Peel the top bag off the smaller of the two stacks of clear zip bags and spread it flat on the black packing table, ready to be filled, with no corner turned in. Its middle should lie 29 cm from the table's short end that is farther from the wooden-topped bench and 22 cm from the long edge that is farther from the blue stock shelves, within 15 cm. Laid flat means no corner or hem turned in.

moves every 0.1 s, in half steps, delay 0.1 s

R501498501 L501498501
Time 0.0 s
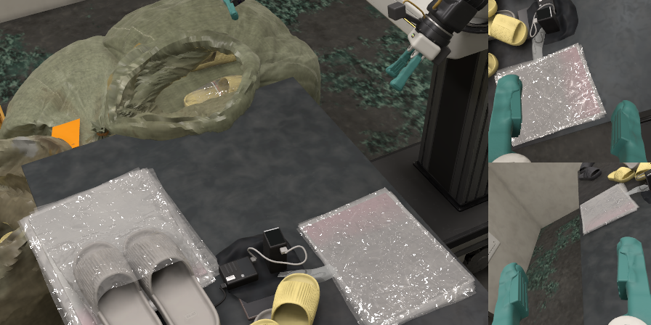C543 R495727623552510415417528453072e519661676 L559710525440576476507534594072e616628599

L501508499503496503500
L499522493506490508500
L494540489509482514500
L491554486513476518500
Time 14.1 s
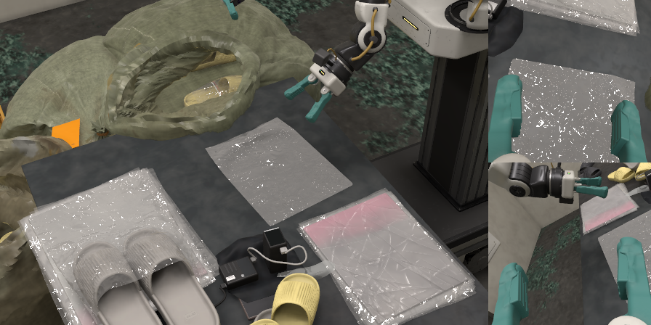C543 R495727623552510415417528453072e519661676 L518744550429559462453500588072e571646606

hold
hold
hold
hold
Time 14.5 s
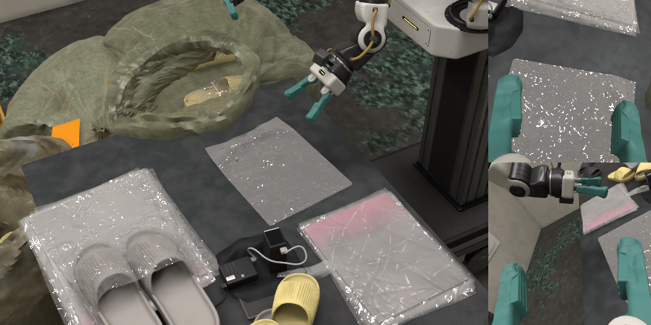C543 R495727623552510415417528453072e519661676 L518744550429559462453500588072e571646606

hold
hold
hold
hold
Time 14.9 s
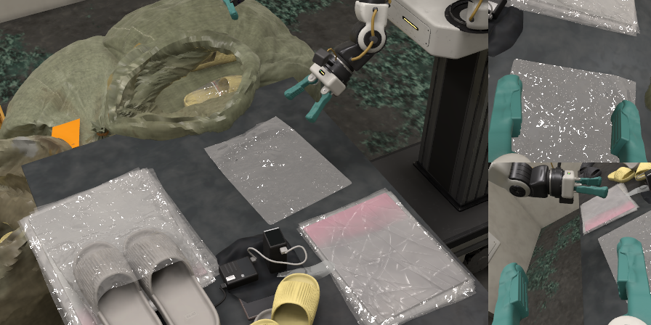C543 R495727623552510415417528453072e519661676 L518744550429559462453500588072e571646606

hold
hold
hold
hold
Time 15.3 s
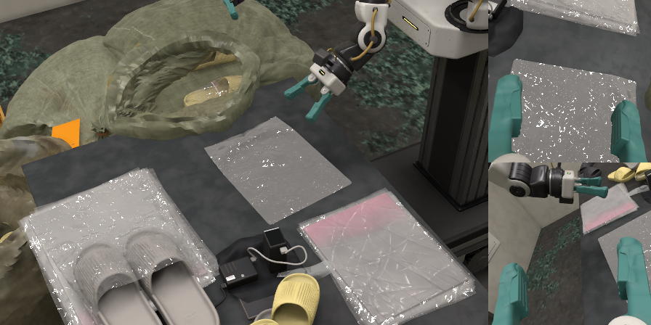C543 R495727623552510415417528453072e519661676 L518744550429559462453500588072e571646606

hold
hold
hold
hold
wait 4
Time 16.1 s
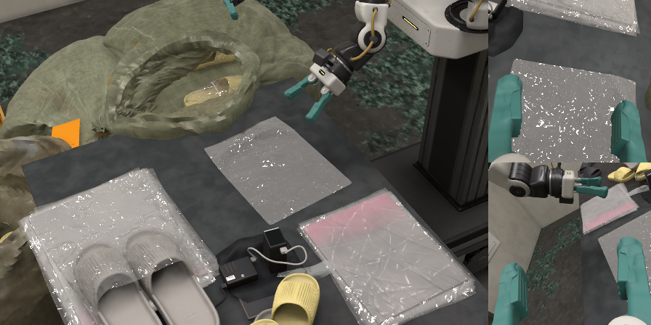C543 R495727623552510415417528453072e519661676 L518744550429559462453500588072e571646606

hold
hold
hold
hold
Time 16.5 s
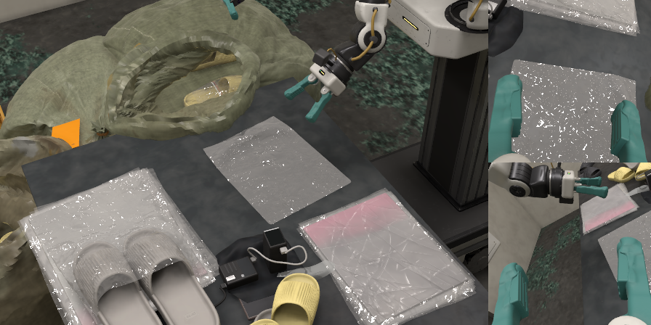C543 R495727623552510415417528453072e519661676 L518744550429559462453500588072e571646606

hold
hold
hold
hold
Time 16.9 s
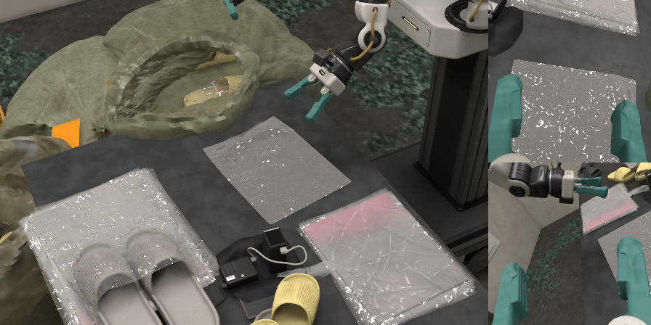C543 R495727623552510415417528453072e519661676 L518744550429559462453500588072e571646606

hold
hold
hold
hold
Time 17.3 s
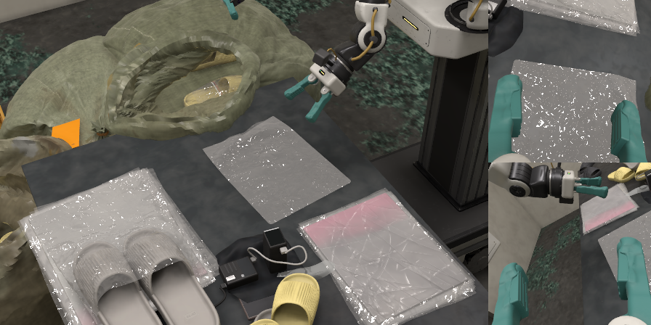C543 R495727623552510415417528453072e519661676 L518744550429559462453500588072e571646606

hold
hold
hold
hold
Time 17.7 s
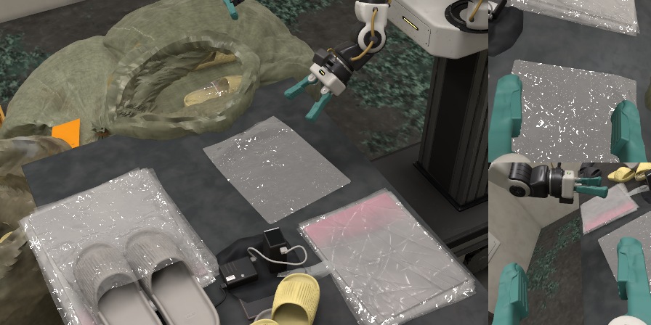C543 R495727623552510415417528453072e519661676 L518744550429559462453500588072e571646606

done
